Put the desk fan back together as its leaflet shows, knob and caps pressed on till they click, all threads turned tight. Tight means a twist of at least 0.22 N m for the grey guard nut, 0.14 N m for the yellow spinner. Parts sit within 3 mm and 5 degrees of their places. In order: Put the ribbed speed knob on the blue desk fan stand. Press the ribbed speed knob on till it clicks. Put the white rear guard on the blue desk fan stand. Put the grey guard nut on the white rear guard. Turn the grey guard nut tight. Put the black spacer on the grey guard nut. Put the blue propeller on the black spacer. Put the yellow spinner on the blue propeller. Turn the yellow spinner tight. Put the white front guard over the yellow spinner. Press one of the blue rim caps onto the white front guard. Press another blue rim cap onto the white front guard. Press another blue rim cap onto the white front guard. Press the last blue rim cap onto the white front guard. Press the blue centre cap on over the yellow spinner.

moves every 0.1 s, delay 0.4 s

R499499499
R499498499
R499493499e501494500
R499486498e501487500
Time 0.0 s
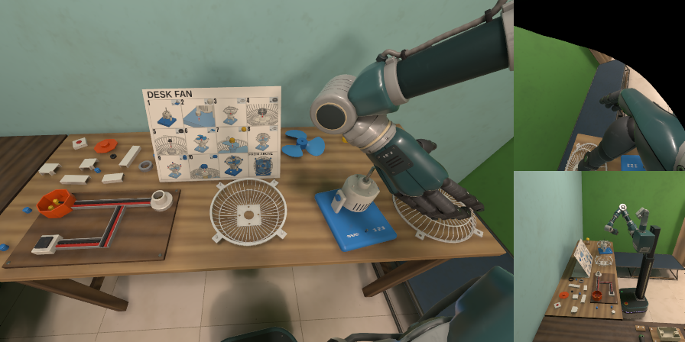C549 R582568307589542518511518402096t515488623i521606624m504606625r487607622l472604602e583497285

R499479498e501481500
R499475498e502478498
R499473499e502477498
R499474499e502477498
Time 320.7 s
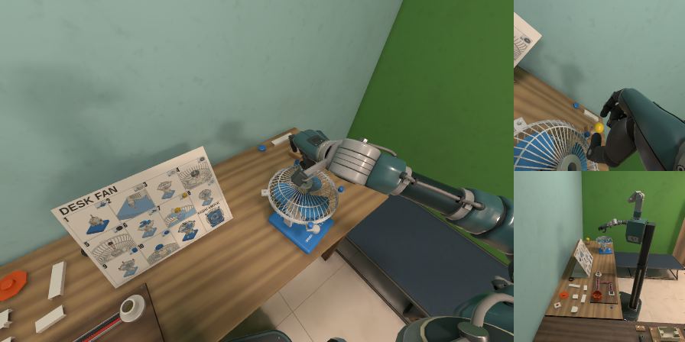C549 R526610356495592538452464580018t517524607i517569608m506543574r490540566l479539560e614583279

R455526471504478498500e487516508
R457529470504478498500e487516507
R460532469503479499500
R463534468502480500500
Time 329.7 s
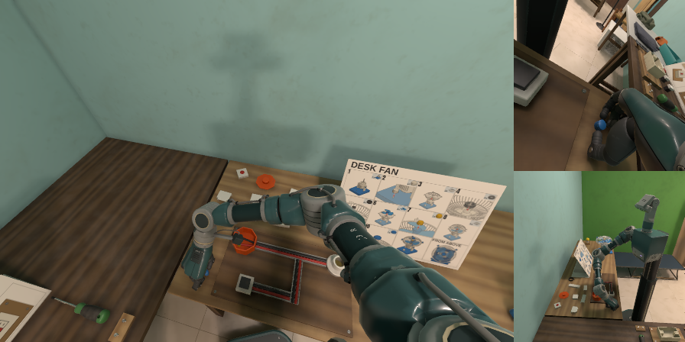C549 R461684300500600500463500407012t517528606i517566608m506543574r490540566l479539559e541605312

Rt500499501i500500501m500500502r500501502l500500502
Rt500502500i500497500m500500499r500501499l500500499
Rt501507497i501493497m500500497r500500497
Rt500500501i500500502m500500502r500500502l500500501
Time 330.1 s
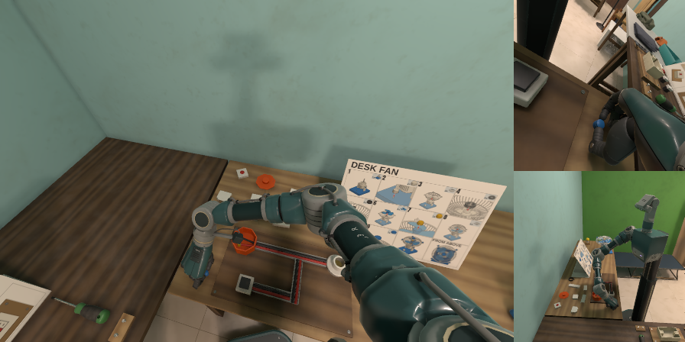C549 R461683299500600500463500407005t518533605i519562605m506543572r490540564l479539557e541605312

Rt500501501i500500501m500500503r500500502
Rt500504499i500497499m500500499r500501500l501500500
Rt501508496i501493496r500500497l501500497
Rm500500497
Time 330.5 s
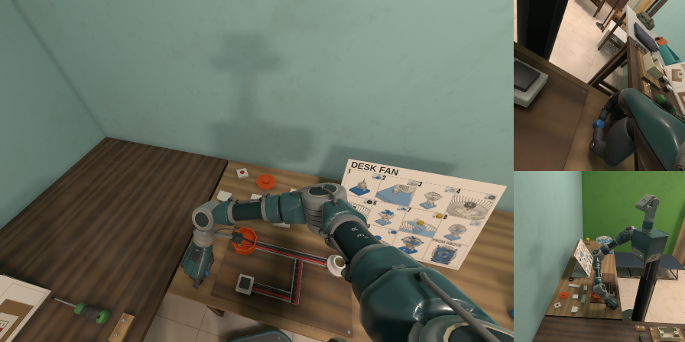C549 R461683299500600500463500407004t518533605i518561606m506543571r490540563l479539557e541605312

Rt501508497i501493497m500500497r500500497l500500498
Rm500500497r500500497l500500498
Rt500506498i501494498m500500497l500501498
Rt500503499i500496499m500500497r499500497l501501498
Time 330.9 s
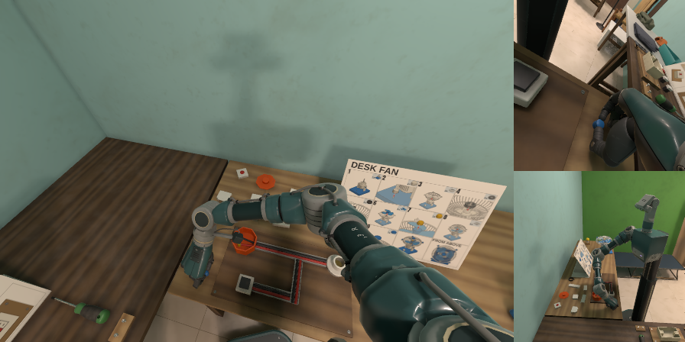C549 R461682299500600500463500407003t518534605i518561606m507543571r491540563l479539556e541605312

Rt500502499i500497499m500500497l500501498
R500500499t501504498i501496498r500501498l500501498
R500496499m500501498
R499491499t501505498i501495498r500501499l500501499
